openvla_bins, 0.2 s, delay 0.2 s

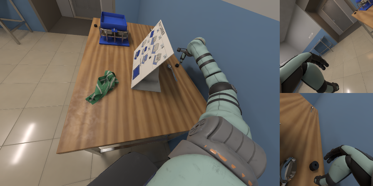R 319 -253 723, -13 50 85, 40 -76 51, 48, tips 12 9 104, 18 70 106, 3 69 105. L -454 106 254, -39 32 86, 56 83 -6, 48, tips 13 -9 104, 17 -69 105, 3 -70 105. Base. Head -38 40. Camera 445, 18 -59 -79

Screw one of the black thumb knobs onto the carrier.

129 130 145 120 125 128 151 128 128 128 128 128 128 128 128 128 128 128 128 128 128 128 152 128 128 128 128 128 128 128 128 128 128 128 128 128 128
